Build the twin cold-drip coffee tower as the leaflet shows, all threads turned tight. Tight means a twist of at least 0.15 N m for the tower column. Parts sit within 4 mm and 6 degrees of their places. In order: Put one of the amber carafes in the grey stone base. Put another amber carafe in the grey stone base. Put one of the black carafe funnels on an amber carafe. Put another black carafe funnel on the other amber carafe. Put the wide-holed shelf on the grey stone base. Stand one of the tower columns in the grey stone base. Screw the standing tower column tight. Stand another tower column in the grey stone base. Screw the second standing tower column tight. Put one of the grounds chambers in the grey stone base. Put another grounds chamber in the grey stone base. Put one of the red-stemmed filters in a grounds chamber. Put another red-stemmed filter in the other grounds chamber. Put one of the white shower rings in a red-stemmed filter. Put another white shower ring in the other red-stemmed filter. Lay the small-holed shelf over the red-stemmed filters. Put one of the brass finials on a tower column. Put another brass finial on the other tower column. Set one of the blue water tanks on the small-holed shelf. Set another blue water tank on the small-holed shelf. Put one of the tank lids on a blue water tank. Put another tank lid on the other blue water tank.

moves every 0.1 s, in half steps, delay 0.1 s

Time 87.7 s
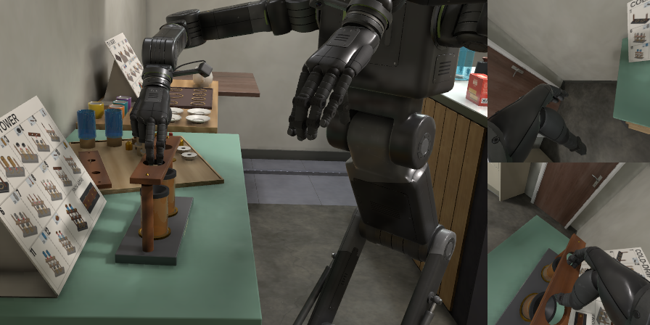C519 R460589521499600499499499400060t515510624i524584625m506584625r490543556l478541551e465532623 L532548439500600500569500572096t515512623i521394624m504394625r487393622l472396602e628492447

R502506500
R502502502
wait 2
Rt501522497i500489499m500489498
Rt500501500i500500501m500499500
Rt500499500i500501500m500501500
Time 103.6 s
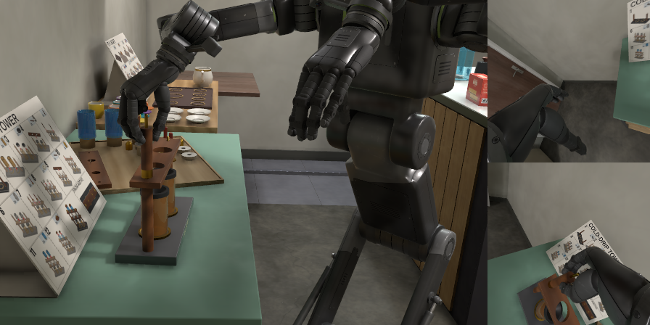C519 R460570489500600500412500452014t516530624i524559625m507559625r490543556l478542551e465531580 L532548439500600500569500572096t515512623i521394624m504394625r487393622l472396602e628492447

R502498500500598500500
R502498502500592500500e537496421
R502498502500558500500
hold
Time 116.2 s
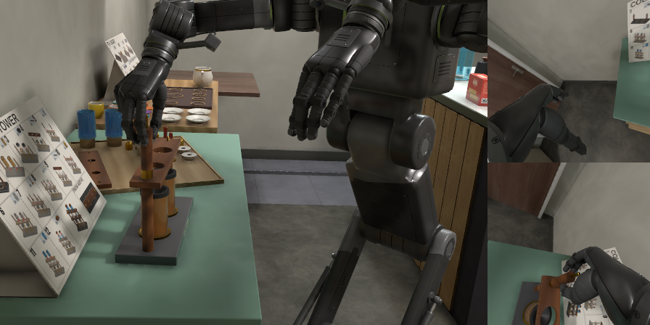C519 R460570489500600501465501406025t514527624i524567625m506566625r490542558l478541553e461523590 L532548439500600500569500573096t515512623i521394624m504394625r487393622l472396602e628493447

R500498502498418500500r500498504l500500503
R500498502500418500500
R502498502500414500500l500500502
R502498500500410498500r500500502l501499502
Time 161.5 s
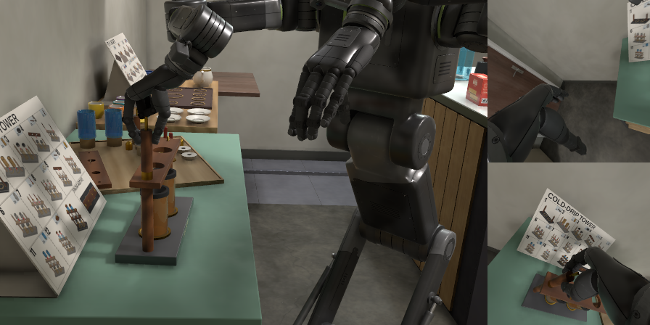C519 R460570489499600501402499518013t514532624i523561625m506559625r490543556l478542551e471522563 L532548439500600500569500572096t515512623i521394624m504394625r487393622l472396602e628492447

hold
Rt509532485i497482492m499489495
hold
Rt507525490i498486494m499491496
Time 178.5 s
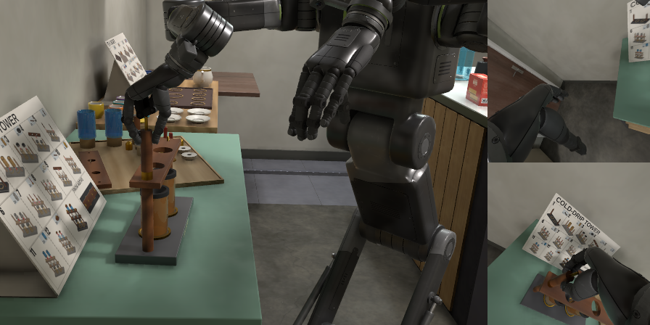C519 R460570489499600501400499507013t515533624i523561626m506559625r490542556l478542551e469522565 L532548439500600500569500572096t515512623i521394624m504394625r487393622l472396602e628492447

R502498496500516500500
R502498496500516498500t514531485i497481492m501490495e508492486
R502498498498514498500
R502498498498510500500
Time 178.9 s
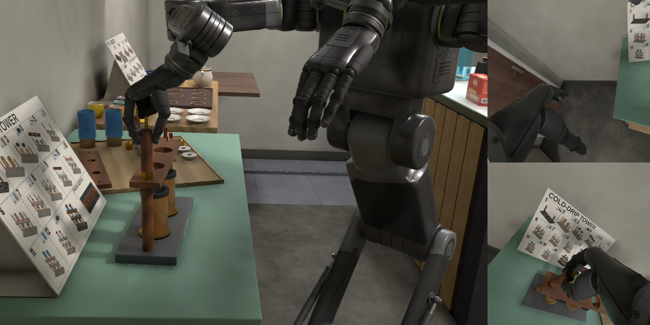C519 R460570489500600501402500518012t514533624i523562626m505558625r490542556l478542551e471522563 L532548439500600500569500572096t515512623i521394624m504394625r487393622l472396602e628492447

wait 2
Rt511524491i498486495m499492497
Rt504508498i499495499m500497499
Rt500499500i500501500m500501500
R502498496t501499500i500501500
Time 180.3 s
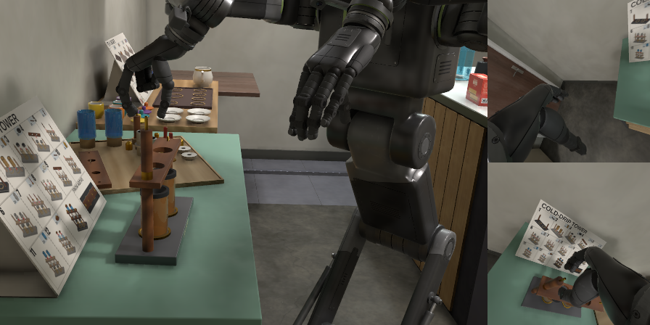C519 R460556489500600500402500521040t515520624i523574626m506575625r490540562l479540555e471509561 L532548439500600500569500572096t515512623i521394624m504394625r487393622l472396602e628492447

R494484526500502500500r500500502e492476520
R491498530r500500502l500500502e490476526
R493502532r500500502e490482524
R495500534500502500500r500500502l500500501e488494526
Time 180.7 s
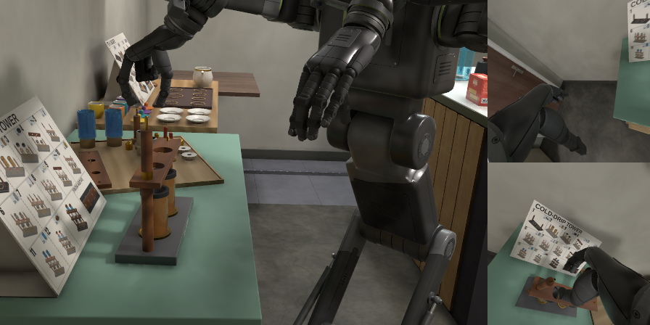C519 R459554494500600500402500521039t515520624i523574626m507574625r490540564l479539558e470503566 L532548439500600500569500572096t515512623i521394624m504394625r487393622l472396602e628492447

R495502534l500500501e488502524
R493502532500502500500e490492526
R493502532e492482526
R495502532500502498500e492486526
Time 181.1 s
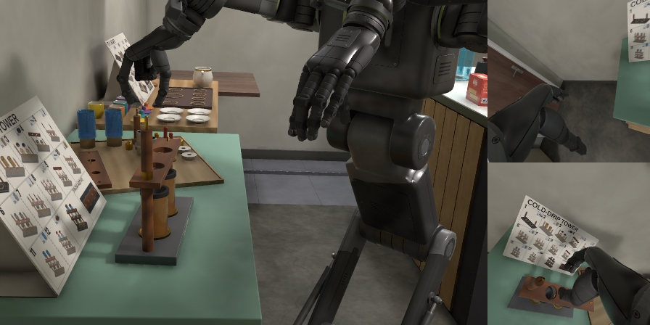C519 R458554500499600500403499523039t515520624i523574626m507574625r490540566l479539559e467501572 L532548439500600500569500572096t515512623i521394624m504394625r487393622l472396602e628492447

R495504532
R495504532500502500500
R495504534
R495504536500502500500
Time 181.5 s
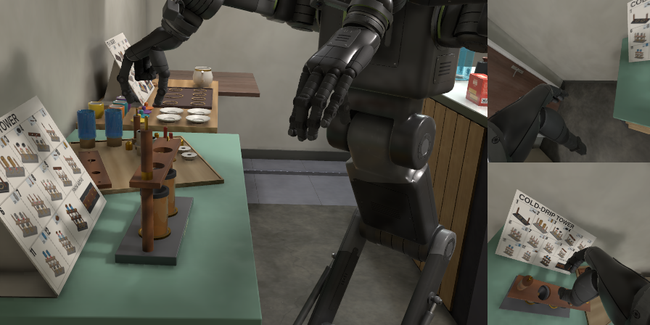C519 R456556507500600500403500524039t515520624i523574626m507574625r490540566l479539559e465500578 L532548439500600500569500572096t515512623i521394624m504394625r487393622l472396602e628492447

R491508550
R485510568500504500500
R482514590500506500500
R480516604500506500500e488508596
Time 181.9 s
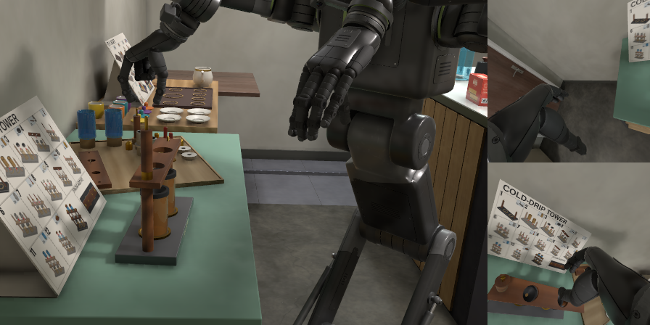C519 R454558519500600500403500526039t515520624i523574626m507574625r490540566l479539559e462501588 L532548439500600500569500572096t515512623i521394624m504394625r487393622l472396602e628492447

R478518610502506500500e494506602
R476518608502506500500
R478518606
R478518608500504500500
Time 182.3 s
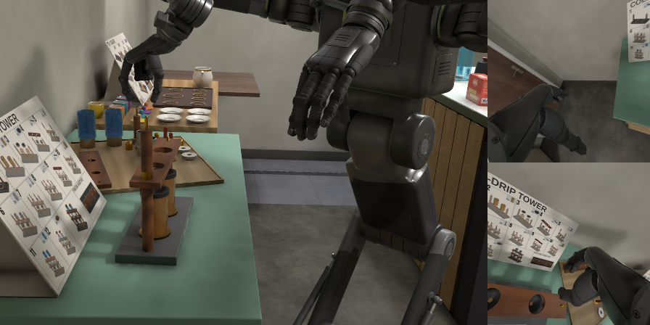C519 R448562542500600500405500530039t515520624i523574626m507574625r490540566l479539559e461503609 L532548439500600500569500572096t515512623i521394624m504394625r487393622l472396602e628492447

R480518608500506500500
R480518610500506500500
R480518608500506500500
R480518606502506500500
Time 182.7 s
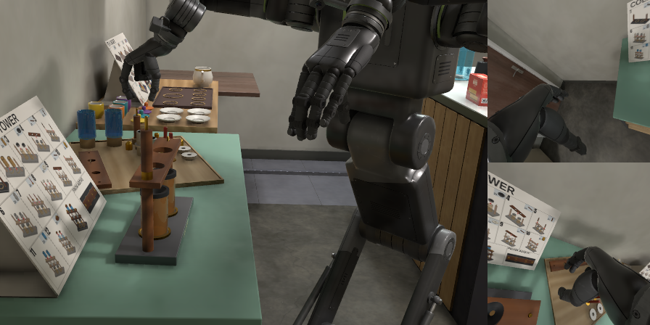C519 R444567566500600499406500534039t515520624i523574626m507574625r490540566l479539559e466509633 L532548439500600500569500572096t515512623i521394624m504394625r487393622l472396602e628492447

R478518606502506500500
R478518606500506500500
R480518606500506500500
R480518606500506500500
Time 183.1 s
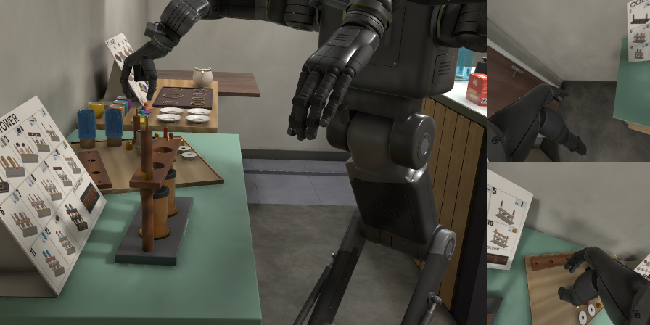C519 R438571589500600500407500538039t515520624i523574626m507574625r490540566l479539559e478515654 L532548439500600500569500572096t515512623i521394624m504394625r487393622l472396602e628492447

R480520606500506500500
R478520604500506502500e575522559
R478520606502506502500
R480518604500506500500
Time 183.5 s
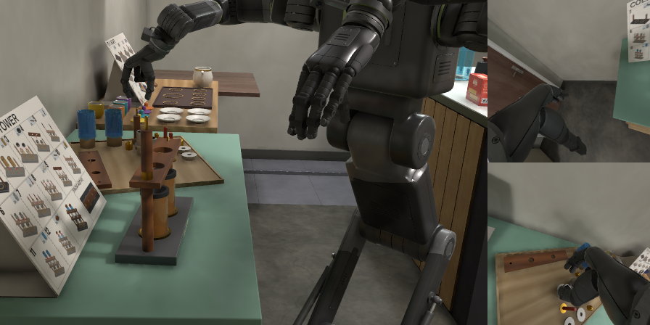C519 R433576612500600500409500542039t515520624i523574626m507574625r490540566l479539559e494519669 L532548439500600500569500572096t515512623i521394624m504394625r487393622l472396602e628492447

R480518606500506500500
R478520604500506502500e559512529
R478520604502506502500
R478520606502506500500
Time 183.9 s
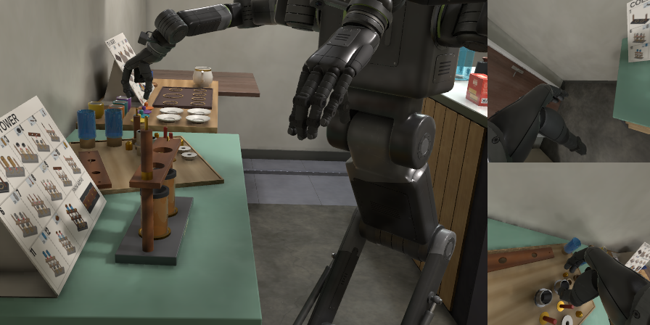C519 R428581636500600500411500546038t515520624i523574626m507574625r490540566l479539559e508521677 L532548439500600500569500572096t515512623i521394624m504394625r487393622l472396602e628492447

R480518604500506500500
R480518604500506502500e528506509
R478518604500506502500e524508508
R478518602e514508504
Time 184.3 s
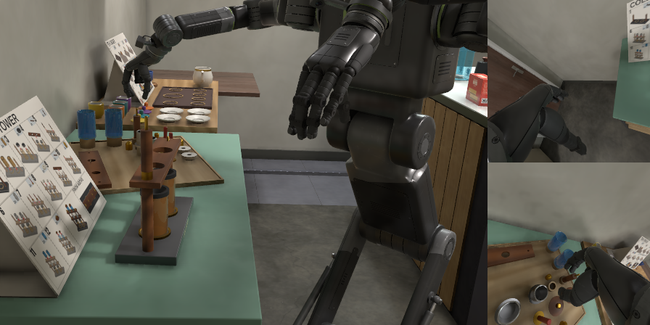C519 R423585659500600500413500549038t515520624i523574626m507574625r490540566l479539559e515522680 L532548440500600500569500572096t515512623i521394624m504394625r487393622l472396602e628492447

R482518590502504500500
R485518576502504500500
R489522552500504502500
R493526530
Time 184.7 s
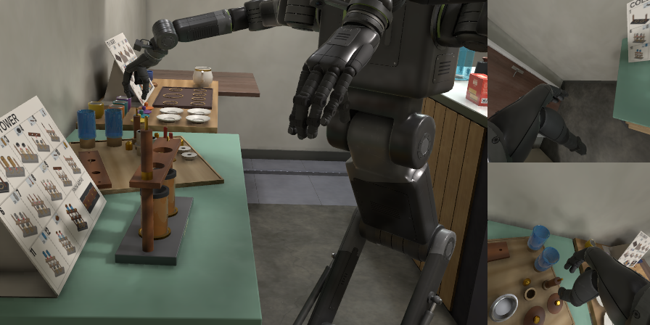C519 R419590678501600500414501552038t515520624i523574626m507574625r490540566l479539559e516523680 L532548440500600500569500572096t515512623i521394624m504394625r487393622l472396602e628492447

R496522512
R500514502
R500506498
hold
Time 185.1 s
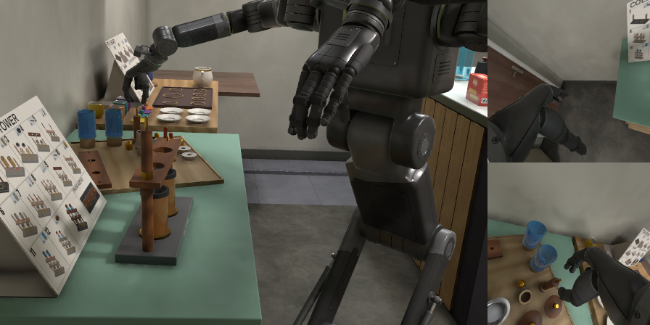C519 R419595681500600499415500552038t515520624i523574626m507574625r490540566l479539559e515524680 L532548440500600500569500572096t515512623i521394624m504394625r487393622l472396602e628492447

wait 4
R500496496
hold
R500498496
hold
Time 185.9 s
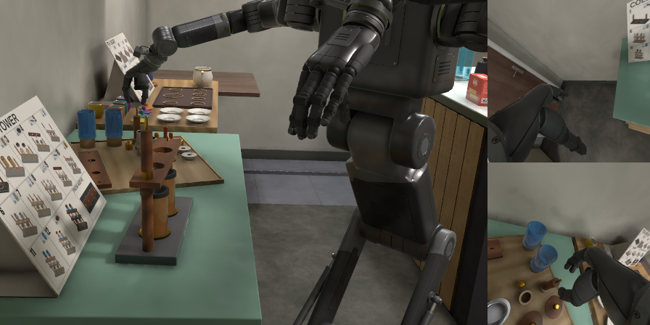C519 R418595681500600500415500552038t515520624i523574626m507574625r490540566l479539559e515524680 L532548439500600500569500572096t515512623i521394624m504394625r487393622l472396602e628492447

hold
R500512498
R500530498
R500544498
R500552498e486514492
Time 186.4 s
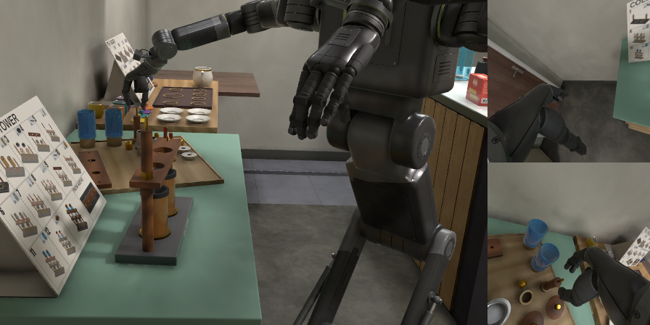C519 R418598681500600500415500552038t515520624i523574626m507574625r490540566l479539559e514524679 L532548439500600500569500572096t515512623i521394624m504394625r487393622l472396602e628492447

R500550498e486516492
R502540498e484516492
R502526498
R502514498
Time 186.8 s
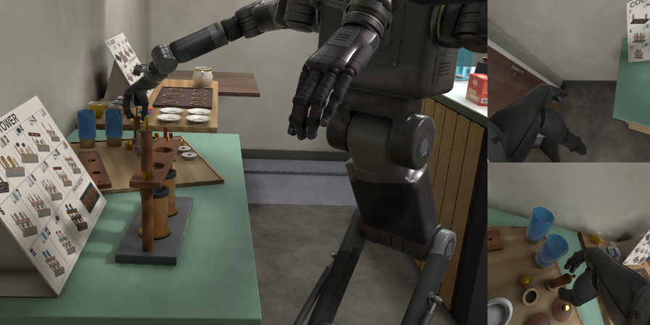C519 R418609681500600500415500552038t515520624i523574626m507574625r490540566l479539559e511527677 L532548440500600500569500572096t515512623i521394624m504394625r487393622l472396602e628493447

R502506498
hold
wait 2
Rt500505500i501494499m500496500
hold
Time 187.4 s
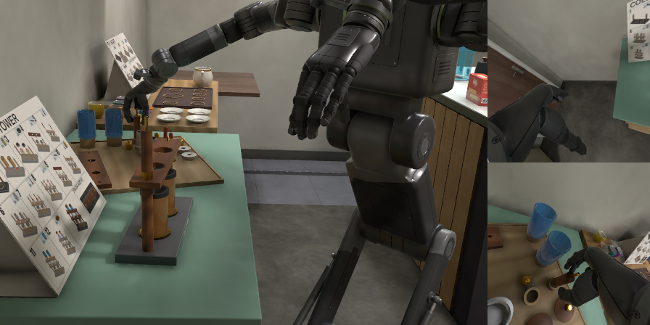C519 R418611681500600500415500552038t515520624i523574626m507574625r490540566l479539559e510528677 L532548439500600500569500573096t515512623i521394624m504394625r487393622l472396602e628492447

Ri500494500m500496501
Rt500504500i500496500m500496500
Ri500496500m500495500
Rt500504500i500495500m500495500
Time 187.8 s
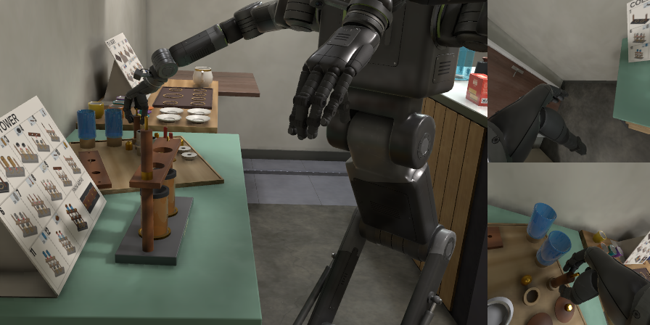C519 R418611681500600500415500552027t515525624i524567625m507569625r490540566l479539559e510528677 L532548439500600500569500572096t515512623i521394624m504394625r487393622l472396602e628492447

Rt500504500i500496500m500495500
Rt500504500i500495500m500495500
Rt500504500i500495500m500495500
Rt500499500i499500500m500498500
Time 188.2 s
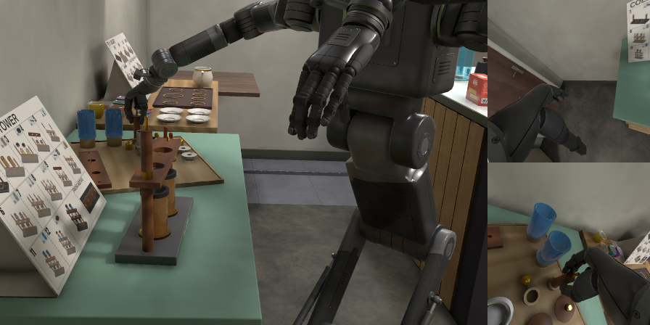C519 R418611681500600500415500552018t515529624i524562625m507562625r490540566l479539559e510528677 L532548439500600500569500572096t515512623i521394624m504394625r487393622l472396602e628492447

Rt500508498i499497499m500497499r500500499
Rt501517495i499494498m499494497r500500497l501501498
Rt502523492i499490496m499491495
Rt502520493r500500497l501501497
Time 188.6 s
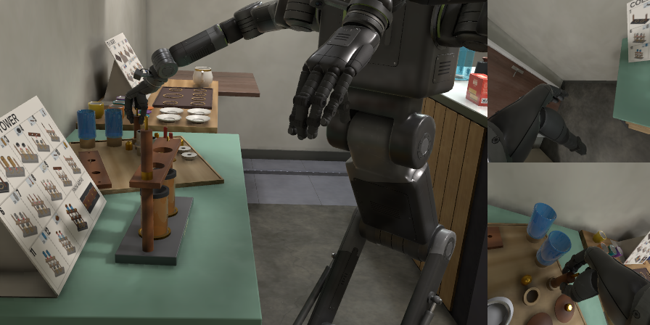C519 R418611681500600500415500552015t515531624i524561625m506561626r490540565l479539559e510528677 L532548439500600500569500572096t515512623i521394624m504394625r487393622l472396602e628492447

R500488498t502520493i498489496m500489495r500500497
R500472498r500500497l500500498
R502458498r500500497l500500498
R502448498502496500500
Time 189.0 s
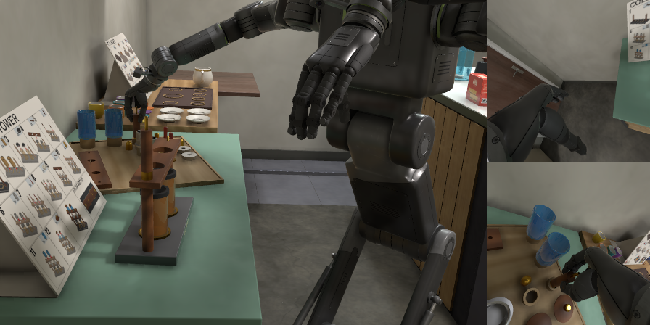C519 R418609680500600500415500552013t515532624i524560625m506561625r490540561l479540556e511527677 L532548440500600500569500572096t515512623i521394624m504394625r487393622l472396602e628492447

R504446492502490500500r500501497l500501498
R508454480500484500500
R511462468500482500500l500501498
R513464460500480500500r499501498l500501498e520496508
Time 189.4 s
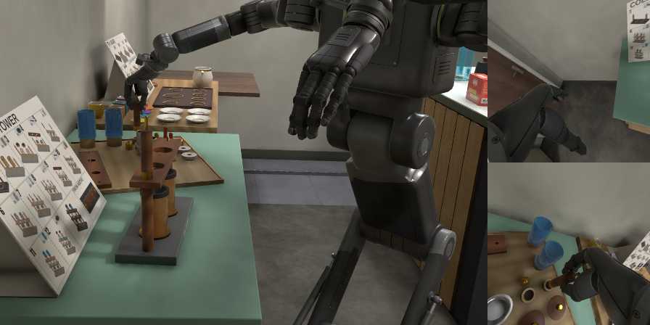C519 R419599679500600500411499546013t515532624i524560625m507561625r490541558l479541553e515524679 L532548439500600500569500573096t515512623i521394624m504394625r487393622l472396602e628492447

R513466454500480498500
R515468454500480498500
R515470454500480500500r500502499
R515470452500480500500
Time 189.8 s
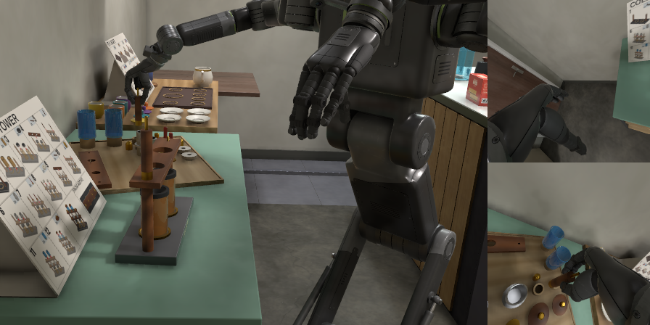C519 R422592670500600501405500533013t515532624i524560625m507561625r490541556l478542551e519522681 L532548440500600500569500573096t515512623i521394624m504394625r487393622l472396602e628492447

R517466444498478500500
R521460434498472500500e514496504
R527454425500468500500
R528450417500466500500
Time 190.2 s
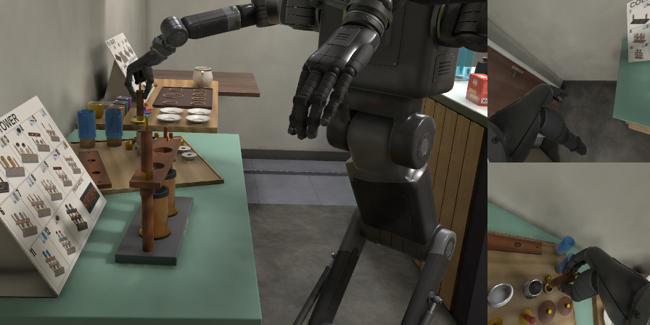C519 R426585658500600500401500516013t515532624i524560625m507561625r490543556l478542551e522520682 L532548440500600500569500572096t515512623i521394624m504394625r487393622l472396602e628492447

R528448411500464500500
R528446409500462498500e500488502
R528448411500462498500e494494500
R530450411498464500500e490496498
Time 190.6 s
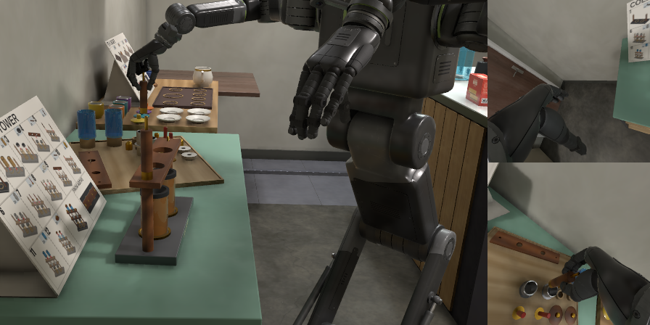C519 R432574640500600501401500489013t515532624i524560625m507561625r490543556l478542551e524517683 L532548439500600500569500573096t515512623i521394624m504394625r487393622l472396602e628492447

R530456409498464500500e482496496
R530462407500462500500e474498494
R530468403500462500500e466500493
R532474403500464498500
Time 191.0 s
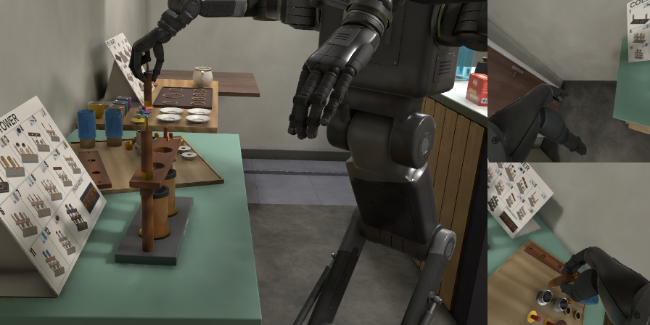C519 R438565621499600500408500462013t515532624i524560625m507561625r490543556l478542551e520516682 L532548440500600500569500572096t515512623i521394624m504394625r487393622l472396602e628492447

R532480403500462498500
R532486401498462500500
R532492401498464500500
R534496399500464500500e437502471
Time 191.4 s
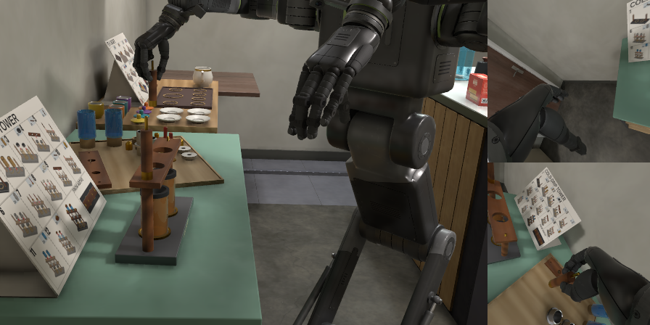C519 R445561600500600500422500438013t515532624i524560625m507561625r490543556l478542551e511515678 L532548439500600500569500572096t515512623i521394624m504394625r487393622l472396602e628492447

R534498399500464500500e431504463
R534498399500462500500e431500457
R534496399500462500500e429496451
R534498399498464500500
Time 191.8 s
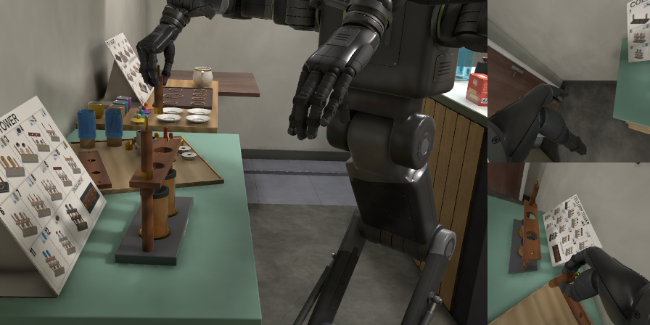C519 R452561579500600500442500419013t515532624i524560625m507561625r490543556l478542551e496515671 L532548439500600500569500572096t515512623i521394624m504394625r487393622l472396602e628492447

R532498407498466500500
R528500419500470500500
R523506440500478500500
R515518462498486500500
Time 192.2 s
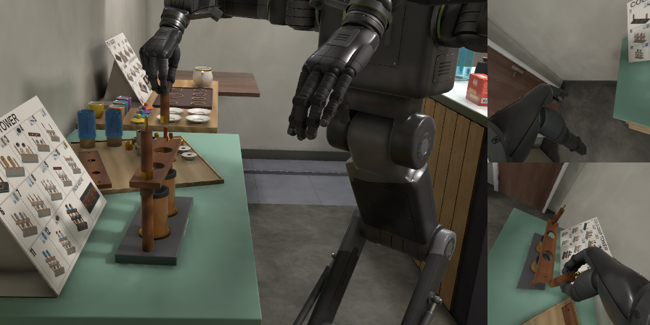C519 R459561559500600500464500407013t515532624i524560625m507561625r490543556l478542551e482514658 L532548439500600500569500573096t515512623i521394624m504394625r487393622l472396602e628492447

R508522480498492500500
R504516492
R504508498
R504502500
